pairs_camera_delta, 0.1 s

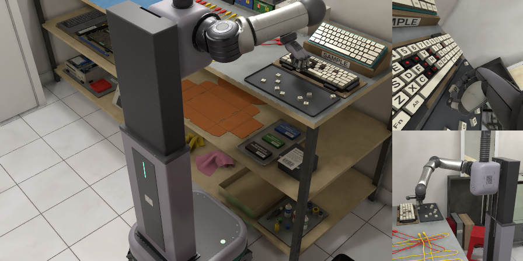R 383 -225 1757, 4 78 63, 63 46 -62, 6, tips 15 26 90, 15 50 92, 6 37 53, -8 35 48. Base. Camera 976, -4 -78 -62

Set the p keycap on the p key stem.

position x=+53 y=-7 z=-11 rotation rx=+0.0 ry=+0.3 rz=+0.3 grip=-6 thumb thumb_x=+0 thumb_y=+7 thumb_z=-3 index index_x=+1 index_y=-5 index_z=-3 middle middle_x=+0 middle_y=+0 middle_z=+0 ring ring_x=+0 ring_y=+1 ring_z=-1 | base forward=+0 left=+0 turn_left=+0.0
